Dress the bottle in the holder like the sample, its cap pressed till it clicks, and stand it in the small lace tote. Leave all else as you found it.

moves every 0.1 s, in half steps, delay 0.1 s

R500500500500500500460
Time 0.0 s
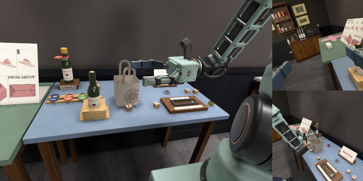C527 R506538350403507477478503597138e578455325

R504500508498504500460
R511502520498512498460
R517504536496520496460
R521506547494524494460
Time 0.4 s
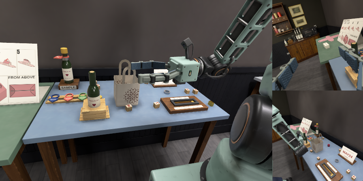C527 R508538354401508485486505599098e578455324

R528508557492530494460
R530508563492534494473
R532508567492536492500
R532508565492536490500
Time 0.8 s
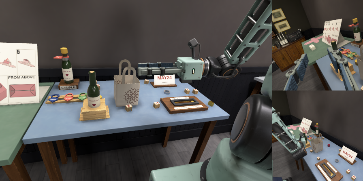C527 R514540366401512505507511599056e579454322

R534510565494536490500
R532510565494536490500
R534512567492536490500
R534512565492536490500
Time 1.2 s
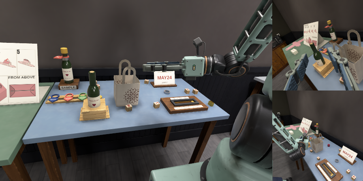C527 R522543382408521533537516592056e576451316

R534512565494536490500
R536514563494534488500
R538516563492534486500
R538516565492536486500
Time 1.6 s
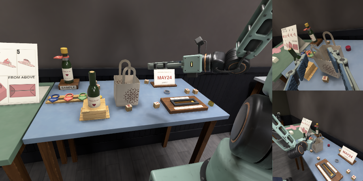C527 R530546396422531554560516578056e573450313

R536518563492534486500
R538520561490534486500
R540520561488534484500
R540522561488532484500
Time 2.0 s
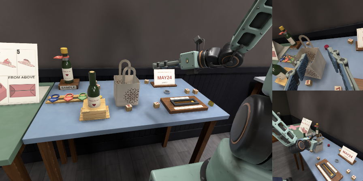C527 R539550409441544568579514559056e570449311

R540524561488532484500
R542528559486532486500
R542528559486532486500
R542528559486532486500
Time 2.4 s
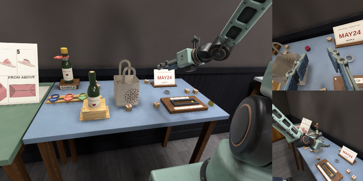C527 R549556423463556574592511538056e569450314

R542530557484532486500
R544532557484532486500
R546534557484532486500
R544538555482530489500
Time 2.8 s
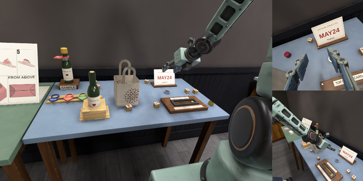C527 R557562433484567573598505517056e568452320

R533550547486524490500
R521566533492516494500
R509566522498508496500
R506558514
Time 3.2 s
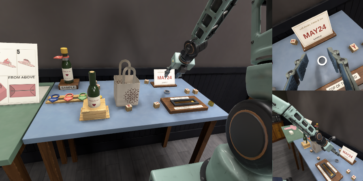C527 R564576442499574567600500501056e559459336

R500546506e459526535
R500540502e463522527
R498526500e476514517
R500510498e490506506
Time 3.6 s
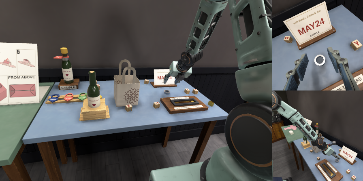C527 R564584443499574568600500501056e553463341

R500502498e498500500
hold
R500500502498500500494
R498510504
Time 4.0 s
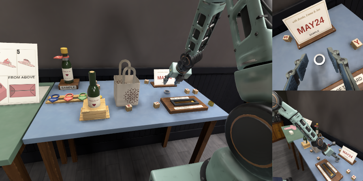C527 R564585443500574568600500501056e552464342

R498526508500500500500
R496540510
R494548514
R494546512
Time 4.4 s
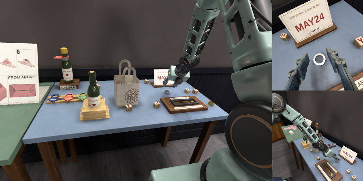C527 R563591445499574567600500501050e551467346

R496540508
R500530502
R500528500e478522517
R500520500
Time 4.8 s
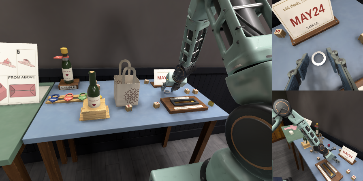C527 R563600446499574568600500501050e546475353

hold
hold
R500502500500500500482
hold
hold
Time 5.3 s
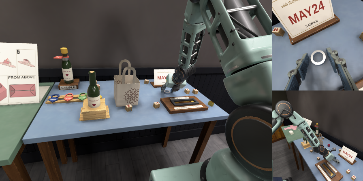C527 R563600446500574568600500501048e545476354

hold
hold
hold
R498482498500500500492
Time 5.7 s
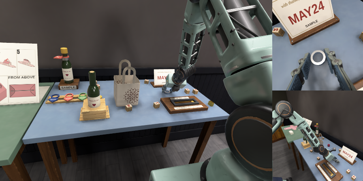C527 R563600446500574568600500501039e545476354

R494458496
R488434492500496500500
R480422487500494502500
R465416477498490504500
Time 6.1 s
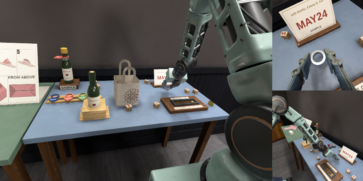C527 R560588444498573568600500503039e548467345

R455416471498484506500
R457426471500484508500
R463438475500486508500
R465448477498486506500
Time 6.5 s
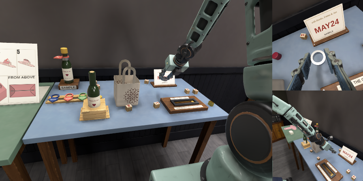C527 R551572439487573567599505513039e561457332

R471456481498490504500
R480466487500492504500
R482474489500492504500e578506484
R482472491500494504500e580510486
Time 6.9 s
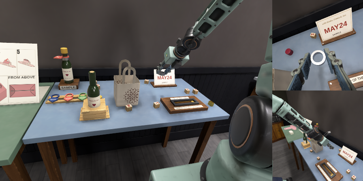C527 R546564435482574565598507520039e576455326

R484470488500494504500e566510484
R480470489500494504500
R469456481500490504500
R455436471500486504500
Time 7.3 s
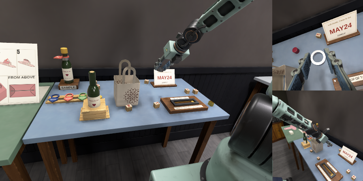C527 R541557432477573564596509525039e588457321

R445426462500486504500
R433430456500484506500
R425440452500484504500
R419450448498486502500
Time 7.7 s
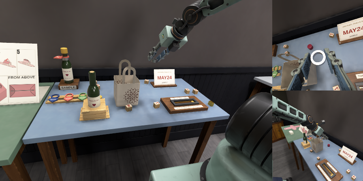C527 R528542423468572561593512535039e596457314

R412464442498486500500
R412478442500488500500
R410488440502490500500
R408496441502492498500
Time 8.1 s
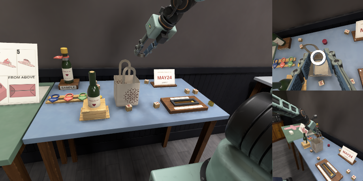C527 R511536413464573558590511542039e592454311

R408500441502492496500
R410504438500494494500
R412504440502496494500
R410506438504494494500
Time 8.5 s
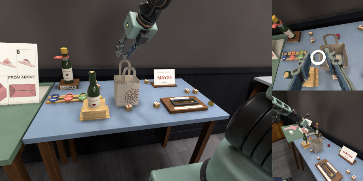C527 R489536399464573558588506546039e572447304

R429506450502496494500
R453506469500498496500
R471506481500498498500e459496477
R474506483502498498500e467496481
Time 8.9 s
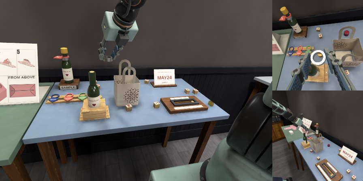C527 R477538391466574558588503548039e559446298

R473506481e480500497
R473506481502500498500e494502512
R469510481500498498500e501504530
R457518473500496498500e499508550
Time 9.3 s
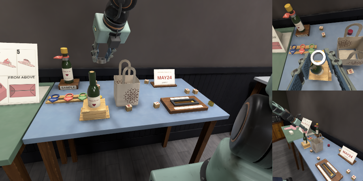C527 R472539387467573559588500548039e557446298

R453526473
R464526483502498500500
R478520491500496500500
R492510496
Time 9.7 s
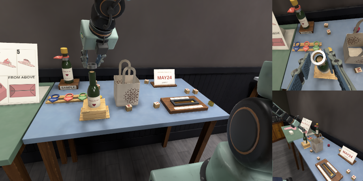C527 R464544383467573559586499550039e556447309

hold
hold
hold
R502508504
R506518506
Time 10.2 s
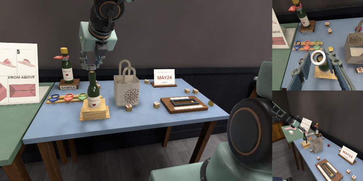C527 R463545383466574558586499551039e556448311

R504518506
R500514504
R498514502
R498518500
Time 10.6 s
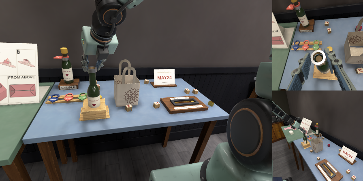C527 R464548384466574558586499551039e555449313

R500524500
R500532500
R502542500
R500548500
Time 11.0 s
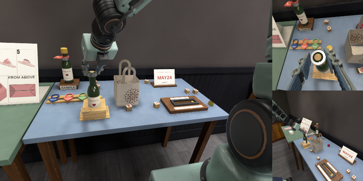C527 R464553384466574558586499551039e554450317

R500544500
R500536500500502500500
R502520498
R500506500
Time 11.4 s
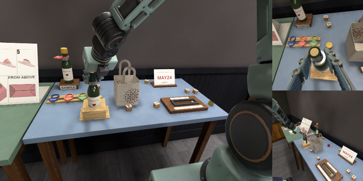C527 R464563384466573559586499551039e551454325

hold
hold
R500500500500500500517
hold
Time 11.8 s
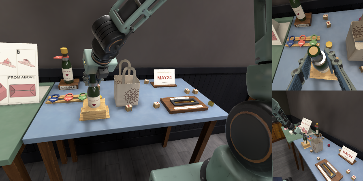C527 R464563384466573559586499551039e551454325

hold
hold
hold
hold
R500480500
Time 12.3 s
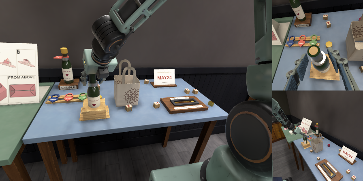C527 R464563384466573559586499550056e551454325

R498458500e513486470
R492440502500502500500
R482440511498504500500
R453456527498508500500
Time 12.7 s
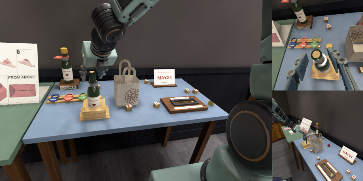C527 R463554385467574559587499550056e553451319

R425478544498512500500
R411498551496512500500
R413504548498510500500
R415516548500512500500
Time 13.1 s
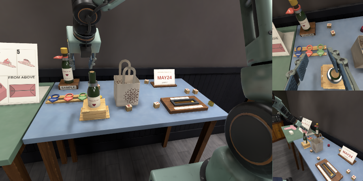C527 R447550394472575559590500543056e542461336

R417534548500514500500
R431558540498512500500
R449576529500512502500
R465588521500512502500
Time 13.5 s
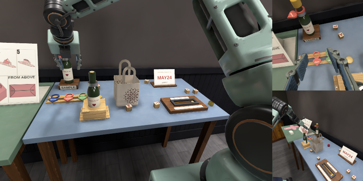C527 R431559403479577560594499534056e525476346

R476588513500510502500e453558523
R486578510500508502500
R490568508500506500500
R492552504500504500500
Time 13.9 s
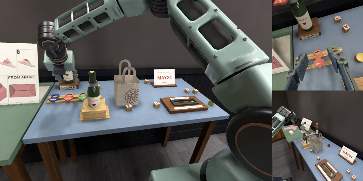C527 R426577406483577561596500527056e516488350

R494544502
R498538502500502502500
R498530500
R500518498500500500500
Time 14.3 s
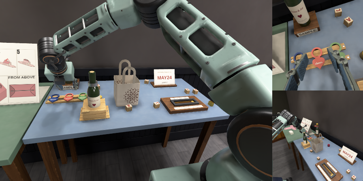C527 R425587407484577562597500525056e513492351

hold
R500498500
hold
R498502500
R494514502
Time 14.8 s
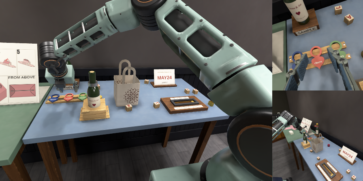C527 R425588407484577562597500525056e512492351

R490530504
R488538504
R490538504
R494532502500498500500
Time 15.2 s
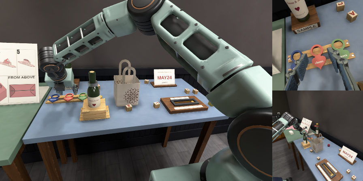C527 R423594407484577562597500525056e509498352

R498526502
R500516500
hold
hold
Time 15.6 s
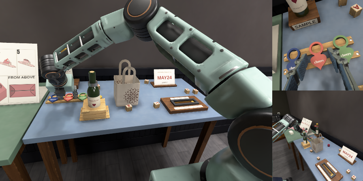C527 R422599408484577561597500526056e508500353

R500498500500500500481
hold
hold
hold
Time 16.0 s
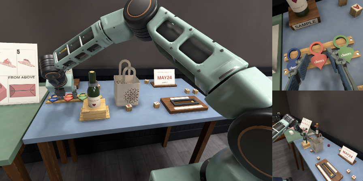C527 R422599408484577561597500526043e508500353

hold
hold
R500480500500502500493
R502458498500502500504
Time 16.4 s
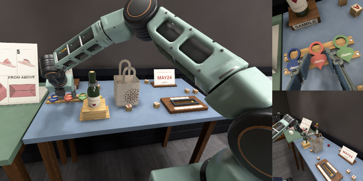C527 R422599408484577561597500526042e508500353

R512438490500510500500
R521430481500520500500
R531430469498528500500
R539438463498534498500
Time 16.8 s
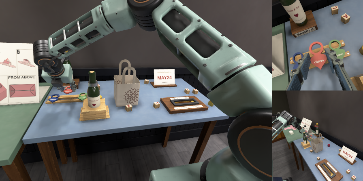C527 R426583404491577563599501512042e511490348

R541444463500536498500
R539446463500538498500
R541444463498538498500
R541444463498538498500
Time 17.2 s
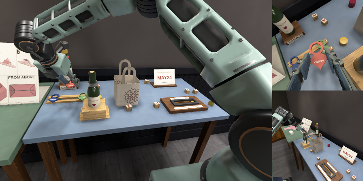C527 R435570396509577563599501485042e510484342

R541446463498538498500
R541444463500538498500
R541444463500538498500
R541444463500538498500
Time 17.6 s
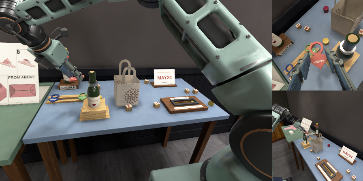C527 R444558387526577558591500459042e509479337

R543444463498538498500e498490488
R541446465498538500500e500492492
R535456471498532500500
R529468477500526498500
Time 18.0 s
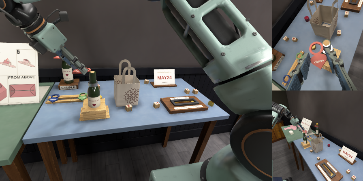C527 R452546380540578549577500436042e510476335

R522488487500520498500
R516504496500512498500
R510508502
R504504502500502500500
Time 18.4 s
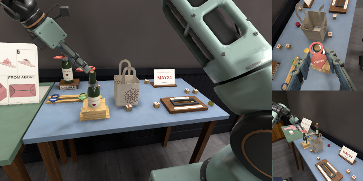C527 R456545378545577545571500429042e510476334

hold
hold
R502508504
R504514508
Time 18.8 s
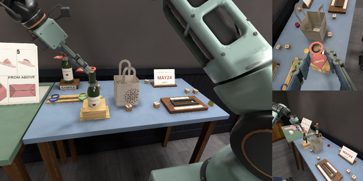C527 R456546378545577544570500429042e510477335

R504516510
R502514506
R502512504
R500512502
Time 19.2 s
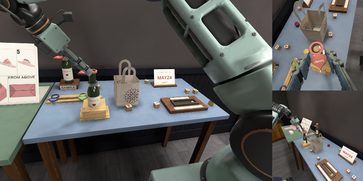C527 R457549380545577545570500429042e510477336

R500516502
R500520500
R500530500
R500538500
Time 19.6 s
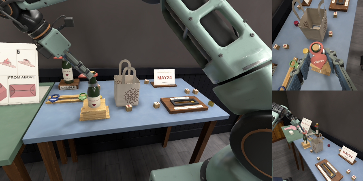C527 R457552380545577545570500429042e510478336

R500538500
R500530500
R500518500
hold
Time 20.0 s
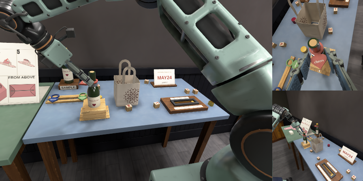C527 R457560380546577545570500429042e508481338

hold
R500500500500500500513
hold
hold
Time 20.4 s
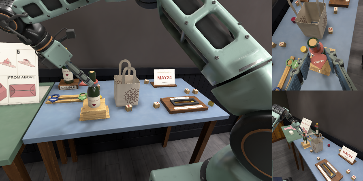C527 R457560380545577545570500429046e508481338

hold
hold
hold
R500478500
R500454500498498500500
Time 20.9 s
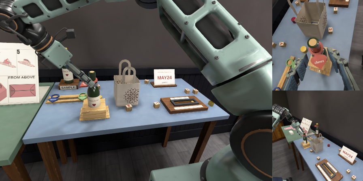C527 R457560380546577545570500429056e508481338

R500430500494490502500
R500424506490484504500
R505436532486476504500
R508462556484470504500
